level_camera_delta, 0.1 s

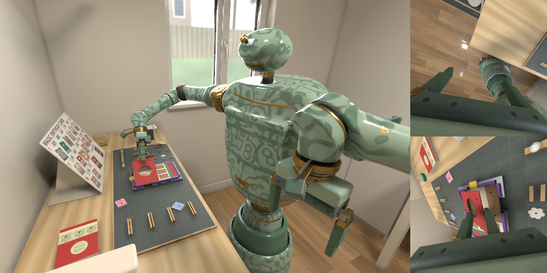R -292 467 828, 17 78 -60, -30 62 72, 26. L 186 305 288, 1 100 1, -55 0 83, 110. Base. Camera 555, 0 39 92, 100 -1 0

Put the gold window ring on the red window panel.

R498518505500500500500 L500500500
